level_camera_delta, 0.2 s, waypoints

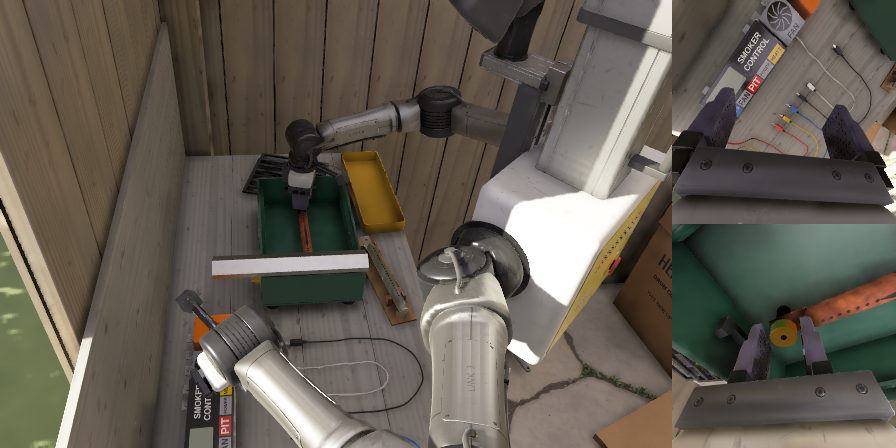R -28 878 1074, 0 100 0, -14 0 -99, 34. L -104 716 481, -14 89 44, 80 -16 58, 94. Base. Camera 965, 4 66 75, 100 -6 0

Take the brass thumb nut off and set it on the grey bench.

R500500500500554500500 L500500500499500500500 B500500500
